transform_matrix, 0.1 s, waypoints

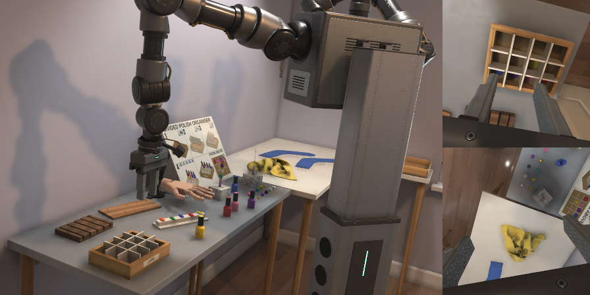R 516 -83 507, 0 0 -100, 26 97 0, 110. L 11 624 196, 0 0 -100, -66 75 0, 44. Base. Camera -1186 908 628, 90 -37 -23, -35 -93 10
right matrix: -0.966 0.258 -0.003 0.516 0.258 0.966 0.004 -0.083 0.004 0.003 -1.000 0.507; gripper: 0.110
left matrix: -0.754 -0.657 -0.002 0.011 -0.657 0.754 0.004 0.624 -0.001 0.004 -1.000 0.196; gripper: 0.044
base: 0.000 0.000 0.000

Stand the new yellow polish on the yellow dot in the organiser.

right matrix: -0.966 0.257 -0.003 0.516 0.257 0.966 0.004 -0.082 0.004 0.003 -1.000 0.507
left matrix: -0.749 -0.663 -0.002 0.025 -0.663 0.749 -0.001 0.592 0.002 0.001 -1.000 0.188
